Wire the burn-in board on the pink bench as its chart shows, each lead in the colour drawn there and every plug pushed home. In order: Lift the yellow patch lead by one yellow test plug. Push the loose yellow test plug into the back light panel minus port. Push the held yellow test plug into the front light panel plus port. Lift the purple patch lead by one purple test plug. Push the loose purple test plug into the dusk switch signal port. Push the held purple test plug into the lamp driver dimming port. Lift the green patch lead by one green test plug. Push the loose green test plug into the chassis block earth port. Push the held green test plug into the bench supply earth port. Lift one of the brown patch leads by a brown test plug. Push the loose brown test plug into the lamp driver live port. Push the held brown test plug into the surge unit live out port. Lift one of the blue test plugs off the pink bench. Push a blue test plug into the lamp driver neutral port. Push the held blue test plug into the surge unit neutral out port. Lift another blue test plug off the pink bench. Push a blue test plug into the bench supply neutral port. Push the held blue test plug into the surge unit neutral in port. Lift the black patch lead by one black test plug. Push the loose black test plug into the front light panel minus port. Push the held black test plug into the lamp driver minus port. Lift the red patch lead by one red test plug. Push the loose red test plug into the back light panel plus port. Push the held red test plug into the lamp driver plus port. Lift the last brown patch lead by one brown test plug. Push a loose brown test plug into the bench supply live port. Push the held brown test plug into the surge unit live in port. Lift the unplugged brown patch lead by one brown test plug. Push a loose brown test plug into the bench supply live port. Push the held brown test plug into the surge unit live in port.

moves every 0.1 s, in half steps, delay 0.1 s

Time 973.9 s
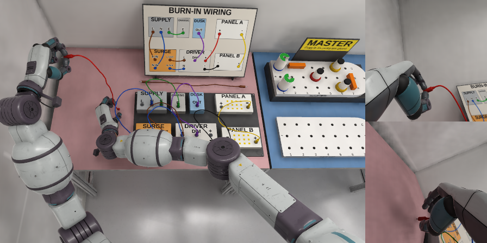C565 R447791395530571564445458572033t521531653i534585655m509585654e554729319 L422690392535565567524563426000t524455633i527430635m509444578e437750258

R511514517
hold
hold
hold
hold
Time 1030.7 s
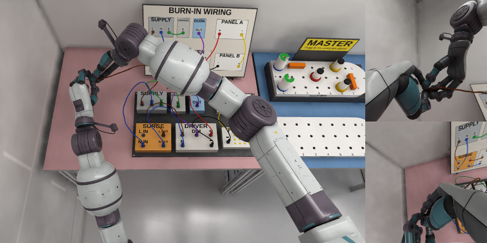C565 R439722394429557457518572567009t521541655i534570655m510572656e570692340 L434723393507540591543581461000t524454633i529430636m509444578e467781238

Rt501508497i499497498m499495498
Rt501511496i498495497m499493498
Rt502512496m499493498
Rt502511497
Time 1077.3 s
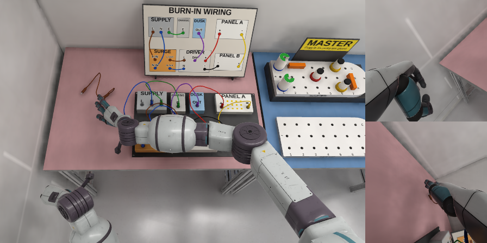C565 R454794386518587546420486558035t572628591i537677620m506689625e577725332 L409781292500600500597500476010t525464633i526420635m509446593e476790198

R507464445e515490510
R504460442e507486509
R500456442e502484507
R498454442e498488506
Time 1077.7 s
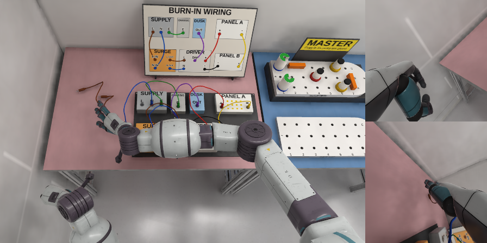C565 R456788375518587546420486558035t572628591i537677620m506689626e581724334 L409781292500600500597500476010t525464633i526420635m509446593e476790198

R496454441m501501500e494488504
R499456440e492488504
R498454442
R499462451m500501498
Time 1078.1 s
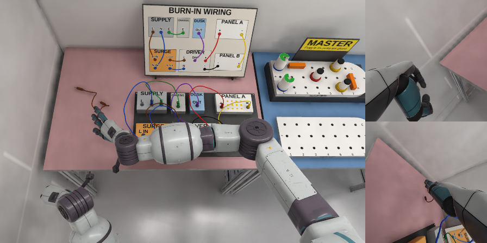C565 R456779363518587546420486558035t572628591i537677620m507690625e582722335 L409781292500600500597500476010t525464633i526420635m509446593e476790198

R497472463m500502497
R499484480m500501498
Rm500499501
hold
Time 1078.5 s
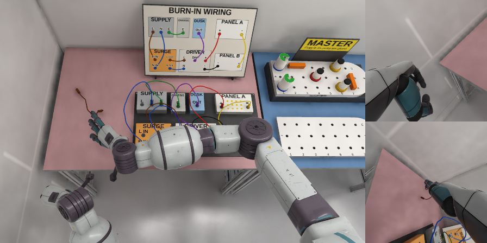C565 R455772355518587546420486558036t572628591i537677620m507691624e580721335 L409781292500600500597500476010t525464633i526420635m509446593e476790198

Rm499498501
Rm499499501
hold
hold
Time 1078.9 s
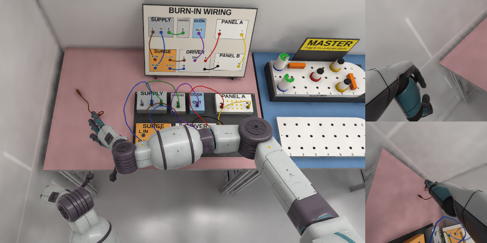C565 R456772356519587546420487558035t572628591i537677620m506689626e580721335 L409781292500600500597500476010t525464633i526420635m509446593e476790198

hold
hold
L494486515500502500500
L488470534500506500500
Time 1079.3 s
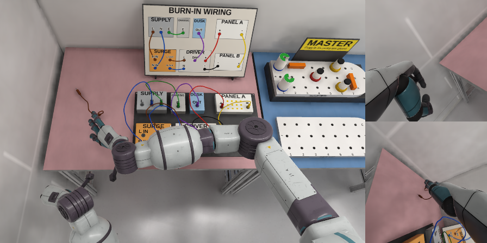C565 R456772356519587546420487558035t572628591i537677620m506689626e580721335 L409781292500600500597500476010t525464633i526420635m509446593e476790198

Rm500501499 L480448561500512500500
L475436578498516499500
L472430594500518500500
L474434599500518500500
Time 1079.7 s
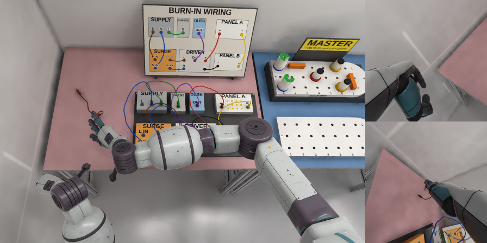C565 R456772355519587546420487558035t572628591i537677620m506690626e580721335 L406772302500600500595500469010t525464633i526420635m509446593e467787210

L481448602503518499500e451460586
L489458600503518499500
Rm501500500 L494474598502516501500
L496482597502514501500
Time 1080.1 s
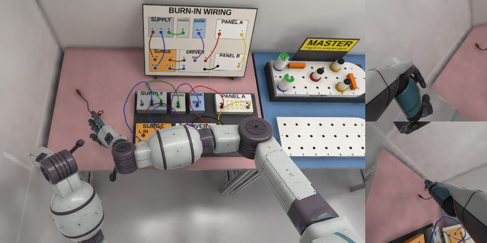C565 R456772356519587546420487558035t572628591i537677620m506690626e580721335 L401761323500600499590499457010t525464633i526420635m509446593e456778228

L499488596502514501500
L500488592502514501500
L500490575502512501500
L500494553502508501500
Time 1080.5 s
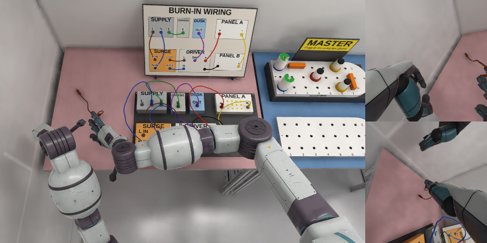C565 R456772356519587546420487558035t572628591i537677620m507690626e580721335 L401757342500600499586499448010t525464633i526420635m509446593e453772243

Rm499500500 L500498528
L501500509503502499500
hold
hold
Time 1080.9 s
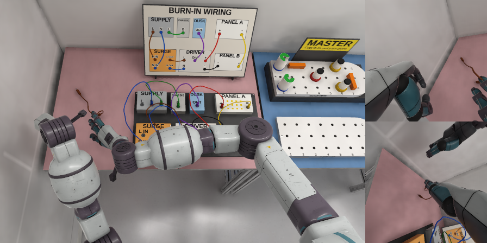C565 R456772356519587546420487558035t572628591i537677620m506690626e580721335 L401756349500600499584499445010t525464633i526420635m509446593e453769248

hold
hold
R499482504497492501500 L500512487
R498462510494484504500 L502526473
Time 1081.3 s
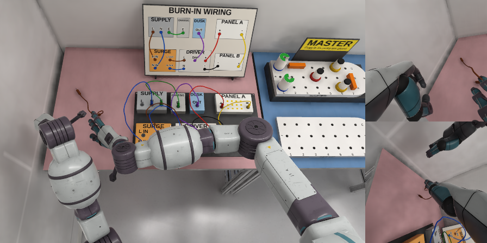C565 R456772356519587546420487558035t572628591i537677620m506690626e580721335 L401756349500600500583500445010t525464633i526420635m509446593e453769247

R498444516492478505500e536466524 L501538458
R499442515491474507500e540462525 L501542451
R496438516491474507500 L500546447
R494438515488474508500 L500548447
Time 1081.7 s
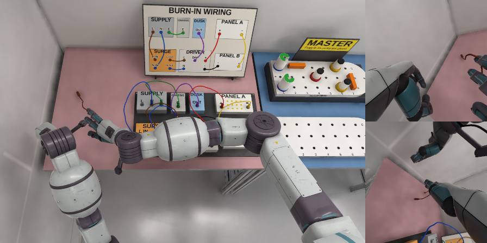C565 R455763358510589544413487547035t572628591i537677620m506689626e586715339 L401763342500600500583500445010t525464633i526420635m509446593e455774239

R491440512489476507500 L500550447
R487442506489476507500 L500548447
R482448498491476507500e511470510 L500548447
R476452491491478507500e504472508 L502544449
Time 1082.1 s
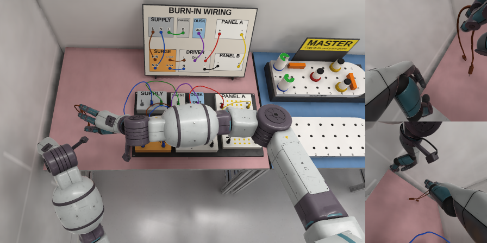C565 R453751360499592538406486532035t572628591i537677620m506689626e592709342 L401773331500600500583500445010t525464633i526420635m509446593e458780227

R470462483492482505500e490480503 L501538458
R466468477494486504500e481486499 L501530468
R463474473494488504500e477488498 L500518483
R462480471494490504500
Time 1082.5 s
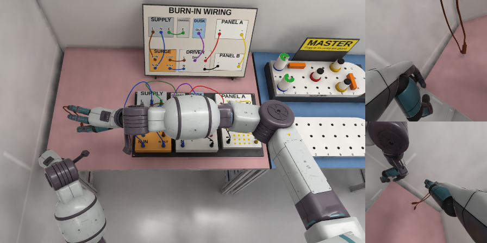C565 R446743357491594533403483520035t572628591i537677620m506689626e591704343 L401780322500600500583500445010t525464633i526420635m509446593e462784216

R464484470496490505500m500501499
R466482470497490503500
R472486483497490503500
R480490497497492503500
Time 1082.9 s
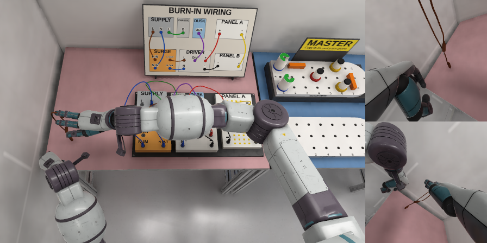C565 R439739351486595529403482513035t572628591i537677620m506690625e585703342 L401781322500600500583500445010t525464633i526420635m509446593e462784215

R496502516
R512510532499498502500
R523514541
R525516541m501500500
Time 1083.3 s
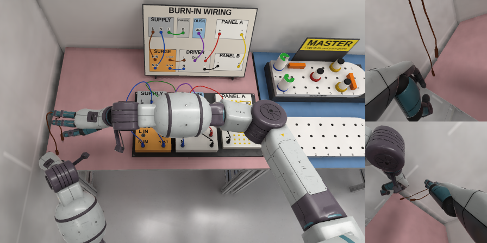C565 R437739353484595527402481510035t572628591i537677620m506690625e585702342 L401781322500600500583500445010t525464633i526420635m509446593e462784215

R523516543
R521518542m500499500e521500506
R521518540
R523516543
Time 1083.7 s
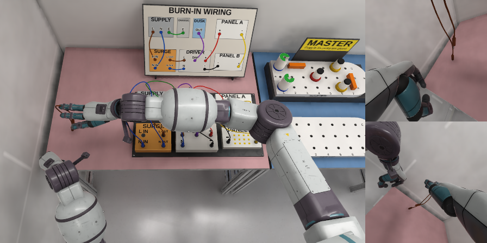C565 R442742361484595527402481509035t572628591i537677620m507689626e590704343 L401781322500600500583500445010t525464633i526420635m509446593e462784215

R523518543
R522520544m500501500
R525522543
R526524546m499501500
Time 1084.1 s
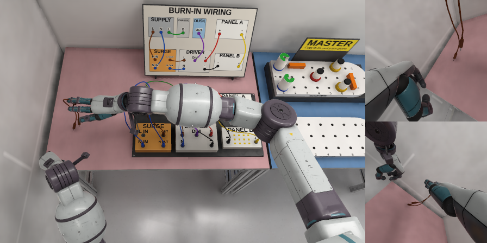C565 R446746370484595527402481509035t572628591i537677620m507689625e594705344 L401781322500600500583500445010t525464633i526420635m509446593e462784215

R524522545
R522524544
R523526547
R524528545e515504501
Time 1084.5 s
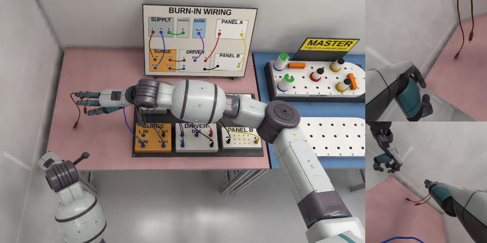C565 R451751379484595527402481509035t572628591i537677620m506690626e597706344 L401781322500600500583500445010t525464633i526420635m509446593e462784215

R526526546m500500499
R524526545
R525528543
R523530543m501500499 L500500500
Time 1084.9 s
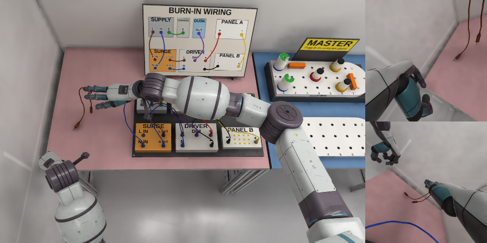C565 R457756388484595527402481509035t572628591i537677620m506689626e600708344 L401781322500600500583500445010t525464633i526420635m509446593e462784216

R522528544
R522530544
R523530543
R523532543m500501500
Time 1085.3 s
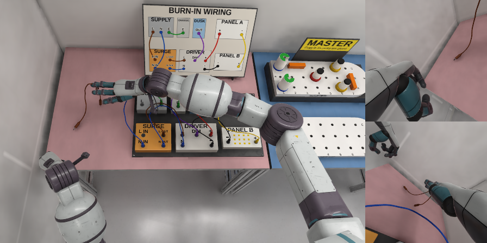C565 R461762397484595527402481509035t572628591i537677620m507689625e601710343 L401781322500600500583500445010t525464633i526420635m509446593e462784216

R525532543
R523532543
R518526537m500500501e499504497
R515522529
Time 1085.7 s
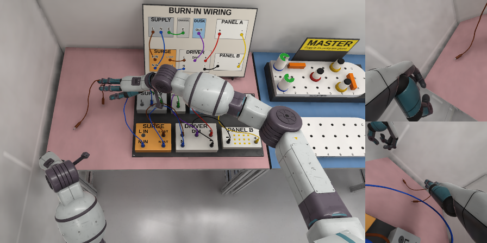C565 R466769406484595527402481509035t572628591i537677620m507690625e601713342 L401781322500600500583500445010t525464633i526420635m509446593e462784216

R511512517m499499501
Rm499499500
R500500500
Rm500501498
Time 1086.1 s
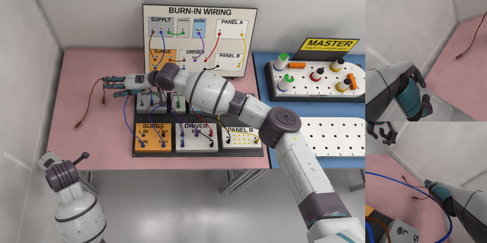C565 R468772410484595527402481509034t572628591i537677620m506689627e601714342 L401781322500600500583500445010t525464633i526420635m509446593e462784215

hold
Rm500501499
hold
L498500510
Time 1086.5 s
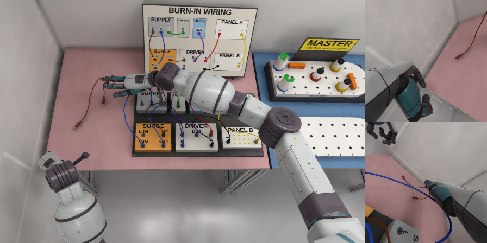C565 R468772410484595527402481509035t572628591i537677620m506690625e601714342 L401781322500600500583500445010t525464633i526420635m509446593e462784215

L498500529
L496500556
L495500581499498502500
L493502604499496502500
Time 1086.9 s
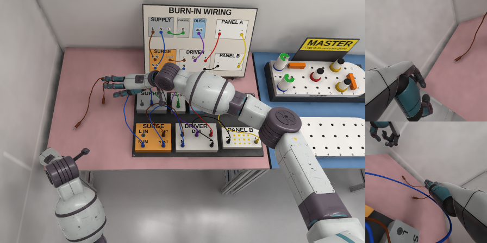C565 R468772409484595527402481509035t572628591i537677620m506690625e601713342 L401781327501600500583499445010t524464633i526420635m509446593e461783220

L492502621502496501500
Rm500500501 L491502627502496501500e492462602
L492504625
Rm501499501 L494522609501498503500
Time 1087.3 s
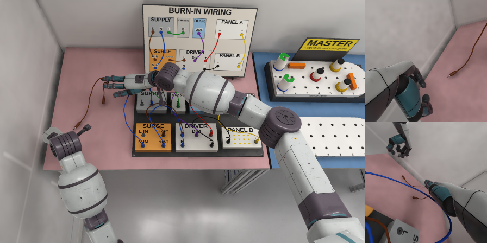C565 R468772410484595527402481509035t572628591i537677620m506690625e601713342 L399781350501600499585499447010t524464633i526420635m509446593e460777240

Rm501500500 L495546581
Rm500500499 L497558548502498501500
L498552518
L499534504
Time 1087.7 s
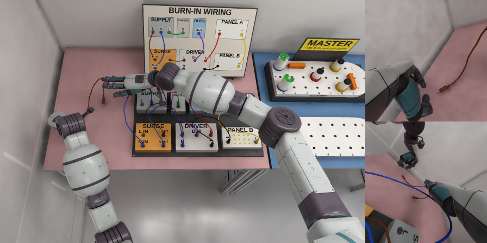C565 R468772410484595527402481509035t572628591i537677620m507689626e601714342 L398789368501600499586499449010t524464633i526420635m509446593e461771253

L501518498
hold
hold
Rm500501499
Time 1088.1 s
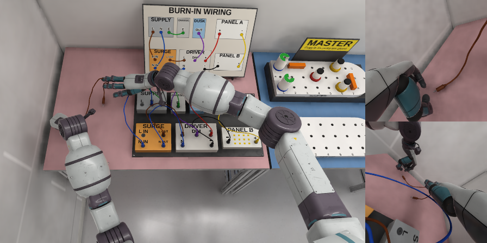C565 R468772410484595527402481509035t572628591i537677620m506689626e601714342 L398793368500600500586500449010t524464633i526420635m509446593e462772252

hold
hold
hold
L507508511
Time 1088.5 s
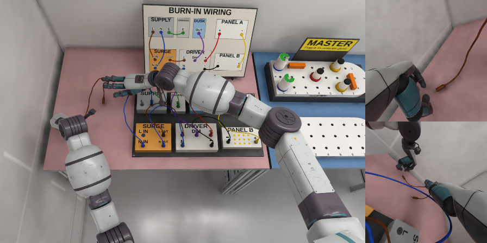C565 R468772410484595527402481509035t572628591i537677620m506690625e601714342 L398793369500600500586500449010t524464633i526420635m509446593e462772252

L513520524
Rm500500501 L516528532500502500500
L515530529
L513526522
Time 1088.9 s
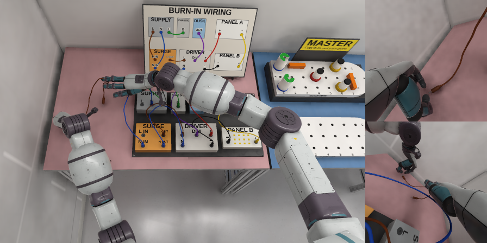C565 R468772410484595527402481509035t572628591i537677620m506690625e601714342 L400797372501600500586499448010t524464633i526420635m509446593e463771254

Rm499500499 L508522514
Rm499502497 L502512505
Rm500500499
L502502501i499500500
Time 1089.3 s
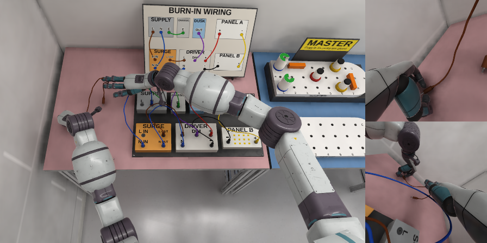C565 R468772410484595527402481509035t572628591i537677620m506690625e601714342 L402801375500600500586500448010t524464633i527420635m509446593e465771256

hold
hold
Li500500501
hold
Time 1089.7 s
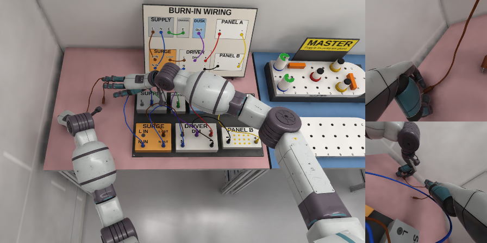C565 R468772410484595527402481509035t572628591i537677620m506689626e601714342 L402801376500600500586500448010t524464633i526420635m509446593e465771256

hold
L500504500t500499500i500501500
Lt500495500i501505500
hold
Li500504501
Lt500498501i500504501
Li500504501
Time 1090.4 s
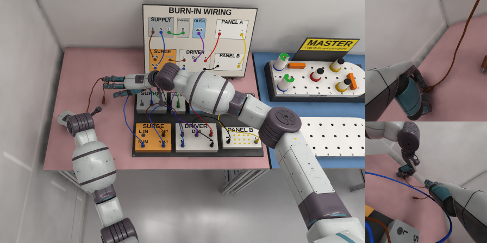C565 R468772410484595527402481509035t572628591i537677620m506689626e601714342 L402801376500600500586500448003t525459633i527425635m509446593e465771256

Lt500497500i501505500
Lt500496499i501505500
Lt500500499i500500501
Lt500496497i500503498m500500498
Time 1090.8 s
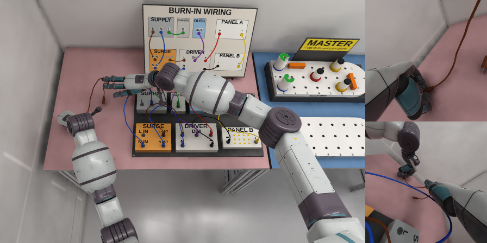C565 R468772409484595527402481509035t572628591i537677620m506689626e601714342 L402801376500600500586500448000t524457634i527429635m509446593e465771256

Lt501491496i501507496m500501496
Rm500501500 Lt501488494i502510494
Lt502490495i502510495m500500496
Lt502490496i502511495m500500496
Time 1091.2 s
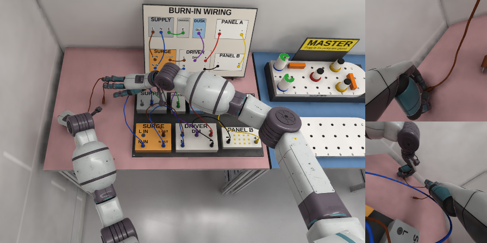C565 R468772410484595527402481509035t572628591i537677620m506690625e601714342 L402801376500600500586500448000t524455632i527430634m509447589e465771256

Rm500501498 Lm500500496
Rm500502497 Lm500500496
Lm500500496
Rm500503496
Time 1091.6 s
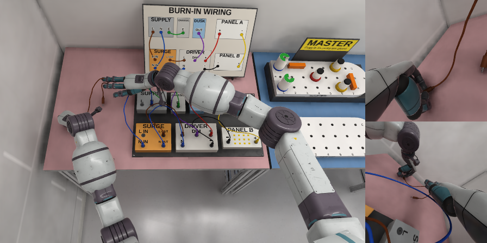C565 R468772410484595527402481509035t572628591i537677620m506689627e601714342 L402801376500600500586500448000t524455632i527430635m509446584e465771256

Rm500503495 Lm500499497
Rm500503495
Rm500503494
Rm500503494 Lm500499498
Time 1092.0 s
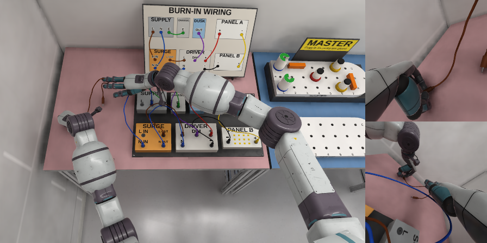C565 R468772410484595527402481509034t572628591i537677620m506689628e601714342 L402801376500600500586500448000t524455632i527430635m509445580e465771256

Rm500503493
Rm500504492
Rm500504491
Rm500502495
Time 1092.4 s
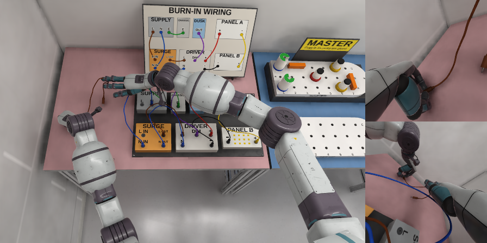C565 R468772410484595527402481509035t572628591i537677620m506691623e601714342 L402801376500600500586500448000t524455632i527430635m509444578e465771256

Rm500502497
Rm500499502
Rm500498504
Rm500497505
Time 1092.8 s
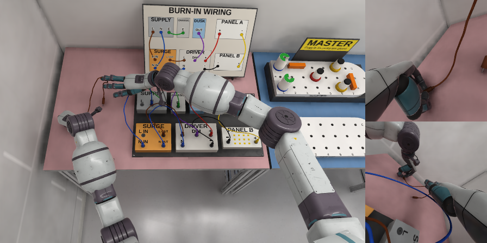C565 R468772410484595527402481509037t572628591i537677620m506693618e601714342 L402801376500600500586500448000t524455632i527430635m509444578e465771256

Rm500500502
Rm500498503
Rm500498503
Rm500498503
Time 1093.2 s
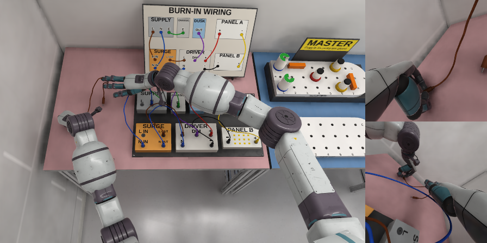C565 R468772410484595527402481509036t572628591i537677620m506691623e601714342 L402801376500600500586500448000t524455632i527430635m509444578e465771256

Rm500499502
L500498500t502489495i503512493
L500486500i503513493
L500472500t502488495i502514492
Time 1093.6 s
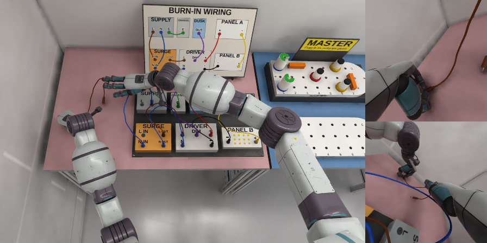C565 R468772410484595527402481509034t572628591i537677620m506688627e601714342 L402801376500600500585500448000t525455632i528430635m509444578e465771256

Rm499501500 L496462492503500499500
L495466483506500496500
Rm500501499 L491474471509498493500
Rm500502497 L489480466512498490500
